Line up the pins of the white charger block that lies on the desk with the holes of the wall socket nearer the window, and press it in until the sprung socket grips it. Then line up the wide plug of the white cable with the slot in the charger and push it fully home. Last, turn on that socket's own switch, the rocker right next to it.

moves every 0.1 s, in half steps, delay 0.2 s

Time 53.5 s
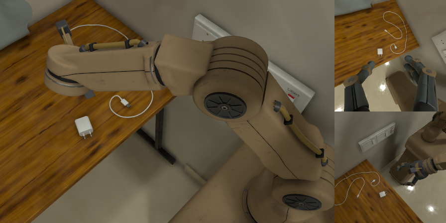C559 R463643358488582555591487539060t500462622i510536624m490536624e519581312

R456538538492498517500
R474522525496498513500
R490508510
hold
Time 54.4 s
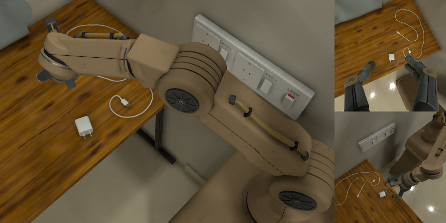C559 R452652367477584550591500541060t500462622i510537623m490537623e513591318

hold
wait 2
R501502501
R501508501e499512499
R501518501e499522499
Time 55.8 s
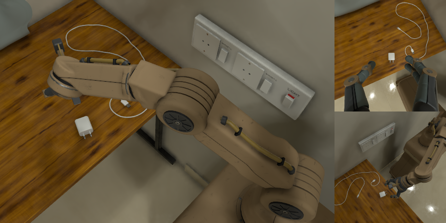C559 R452669367477584550591500541060t500462622i510537623m490537623e512608318

R501540501e500542500
R501542501e499544499
R501544501e497546500
R501544501e497546500
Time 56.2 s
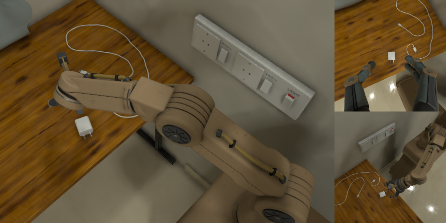C559 R452678367477584550591500541060t500462622i510537623m490537623e512617318

R501544501e500544500
R501542501e500544500
R501542501e500544500
R501544501e497546500
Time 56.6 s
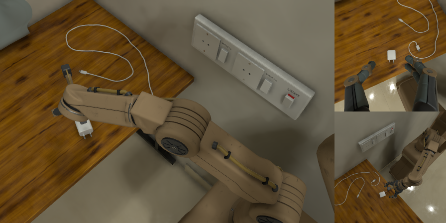C559 R452688367477584550591500541060t500462622i510537623m490537623e513627318

R501542501e499544499
R501542501e499544499
R501544501e497544500
R501542501e497544500
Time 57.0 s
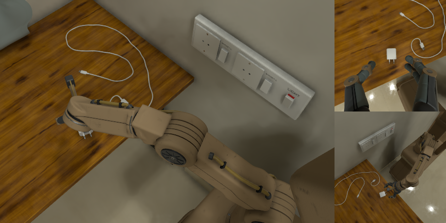C559 R452698367477584550591500541060t500462622i510537623m490537623e513637318

R501542501e499544499
R501542501e500544500
R501536501e500542500
R500526503e500536500
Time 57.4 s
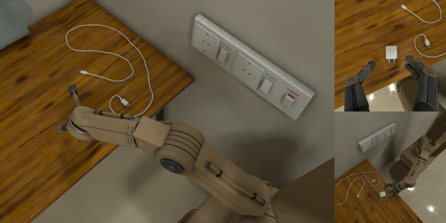C559 R452708367477584550591500541060t500462622i510537623m490537623e513647318

R500518503e500524500
hold
hold
hold
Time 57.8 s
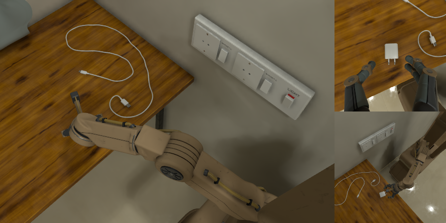C559 R452713367477584550591500541060t500462622i510537623m490537623e513652318

hold
R498520511500502500500
R495540523
R491552530
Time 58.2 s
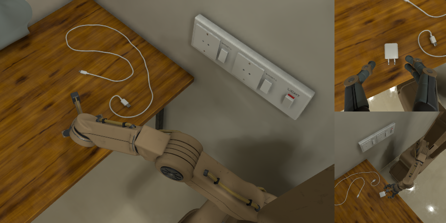C559 R452715368478584550591500541060t500462622i510537623m490537623e512653319

R489554533
R491544527500500500500
R494530519
R498514511
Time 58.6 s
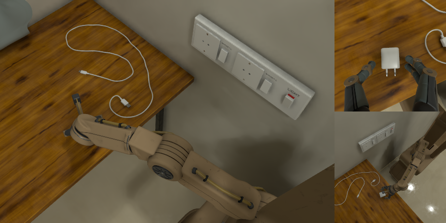C559 R450725374478584550591500540060t500462622i510537623m490537623e509663323

hold
hold
hold
R500500500t500505500i500495500m500495500
hold
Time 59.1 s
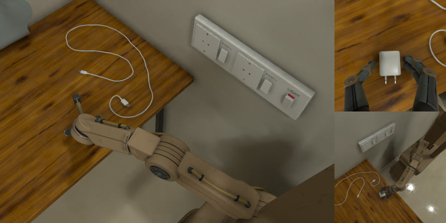C559 R450727375478584550591500541060t500462622i510537623m490537623e508666324

Rt500505500i500495500m500495500
Rt500505500i500495500m500495500
Rt500505500i500495500m500495500
Rt500505500i500495500m500495500
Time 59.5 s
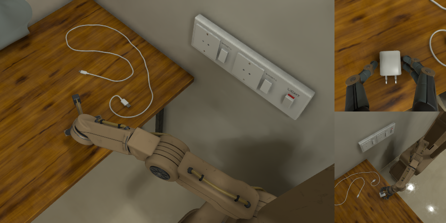C559 R449727375478584550591500541049t500468622i510531623m490531623e508666324

Rt500505500i500495500m500495500
Rt500505500i500495500m500495500
Rt500505500i500495500m500495500
Rt500501500i500499500m500499500
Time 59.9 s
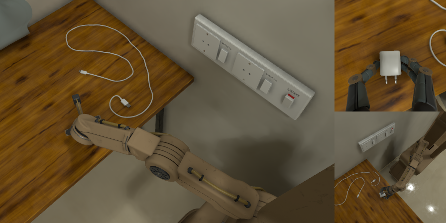C559 R449727375478584550591500541038t500474622i510526623m490526623e508666324

Rt500510497i500493498m500493498
Rt500519494i500486496m500486496
Rt500525490i500481494m500481494
hold
Ri500480494m500480494
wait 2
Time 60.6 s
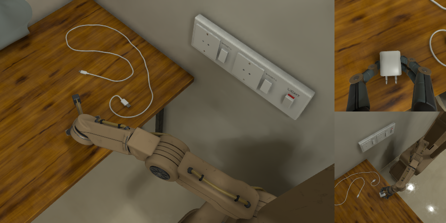C559 R449727375478584550591500541034t500476622i510525623m490525623e508666324

R506484500496490499500
R511470500493476496500
R518476498490462493500
R523488496488454492500
R525494496488448492500
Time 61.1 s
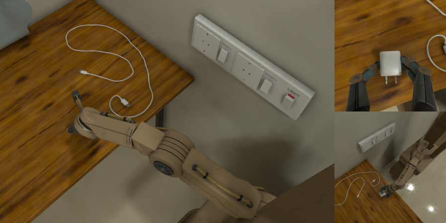C559 R451723375473587541583500556034t500476622i510524623m490525623e512660326

R525498496491446492500
R524500495495446493500
R524500495497444494500
R524500495497444497500
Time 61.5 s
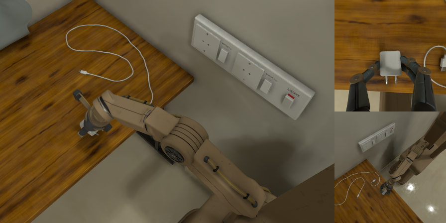C559 R456723373465591523555500583034t500476622i510524623m490525623e517655329

R524498495499444501500
R525498496502444504500
R527500495500446506500
R525502493500446508500
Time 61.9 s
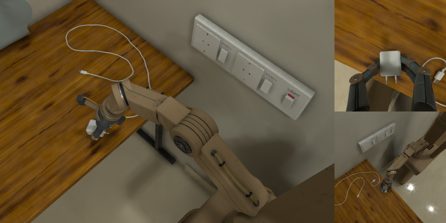C559 R461722372458590507516500599034t500476622i510524623m490525623e522653333

R524504495499446513500
R523508496498448514500
R521512498496454513500
R515518498498468509500
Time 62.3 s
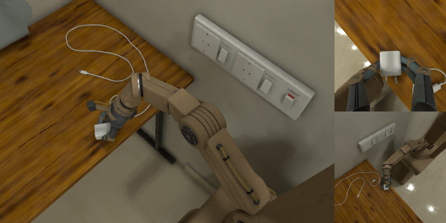C559 R466723370451586488476500597034t500476622i510524623m490525623e525655338

R508522500499482504500
R506516500499492501500
hold
hold
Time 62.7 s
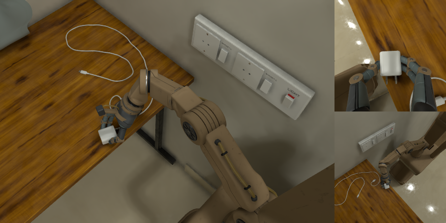C559 R469727369450584478460500592034t500476622i510524623m490525623e526660342

hold
Rt500512497i500490498m500490498
Rt500501500i500499500m500499500
Rt500499500i500501500m500501500
Rt500499500i500502500m500502500
Rt500499500i500502500m500502500
Rt500498500i500502500m500502500
Rt500493500i500506500m500506500
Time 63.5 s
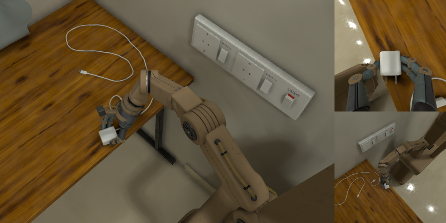C559 R469727369450584478460500592039t500474622i510527623m490527623e526660342

Rm500505500
hold
hold
hold
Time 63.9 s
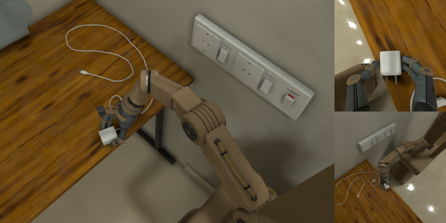C559 R469727369450584478460500592049t500468622i510532623m490531623e526660342

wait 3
R499500501503500497500
R499500501508500491500
R499498499513502482500
R498498496520502475500
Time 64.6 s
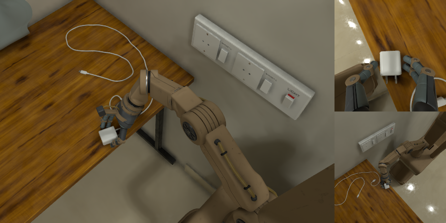C559 R468727369452585480460499592051t500467622i510533623m490532623e525659341

R497498497524502471500
R496496499524502468500
R497498497524502468500
R497498497524502471500
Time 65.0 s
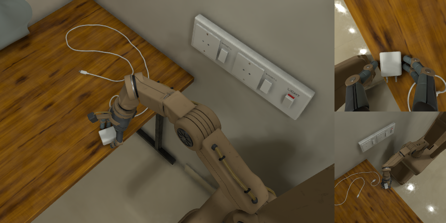C559 R468727369469595495461493592051t500467622i510533623m490532623e520657335

R497498500520502475500
R500500500515502481500
R500500500511502488500
hold
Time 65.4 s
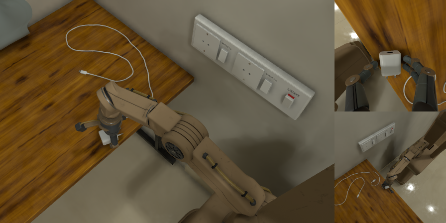C559 R468727369490599511460486591051t500467622i510533623m490532623e515660331

hold
hold
Rt500505500i500495500m500495500
hold
Rt500505500i500495500m500495500
